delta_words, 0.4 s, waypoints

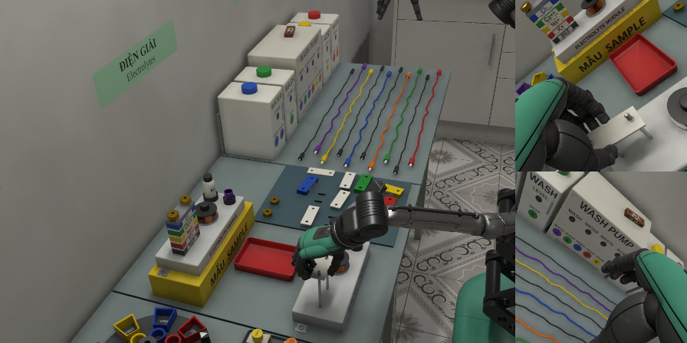R 389 590 1679, 0 100 0, -94 0 35, 96, tips 15 -12 123, 21 106 124, 4 106 125, -13 107 122, -28 104 102. L 63 797 821, 3 100 8, 89 1 -45, 25, tips 15 -28 124, 21 -68 125, 4 -67 124, -13 -66 121, -27 -65 109. Base. Camera 929, -5 56 83, 100 8 0

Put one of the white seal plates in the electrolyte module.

R right 0 L down 33 tipaway 0 close 15t500487497i501508498m500502499r500502499l500500500 B500500500
